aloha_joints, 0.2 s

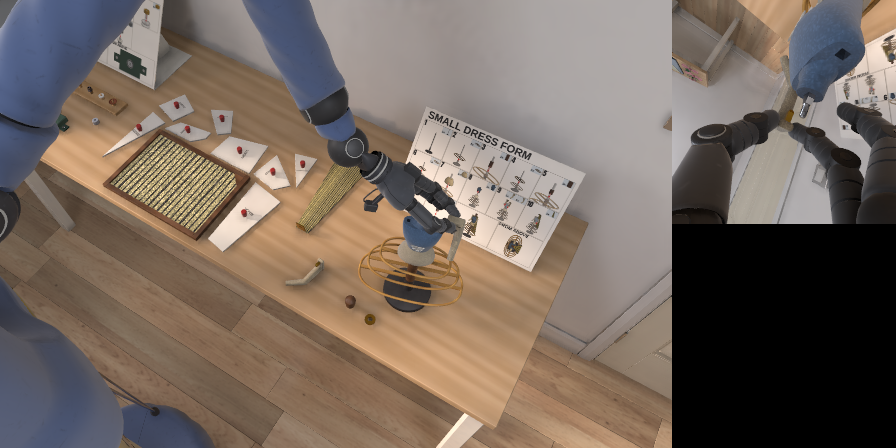R joints 2 126 -109 118 -29 -24 125, -318 -904 1129, -70 -39 -60, 66 -69 -31, 37, tips 0 -16 177, 15 71 178, -15 16 180. Torso joints 856. Base. Camera -600 -327 2087, 38 -36 -85, -69 -73 0
[0.027, 2.197, -1.907, 2.059, -0.505, -0.420, 2.180, 0.24, 0.000, -0.016, 0.177, 0.015, 0.071, 0.178, -0.015, 0.016, 0.180, 0.856, 0.000, 0.000, 0.000]

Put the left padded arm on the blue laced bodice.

[0.029, 2.192, -1.908, 2.070, -0.500, -0.446, 2.185, 0.15, 0.000, -0.006, 0.173, 0.015, 0.071, 0.178, -0.015, -0.002, 0.173, 0.856, 0.000, 0.000, 0.000]
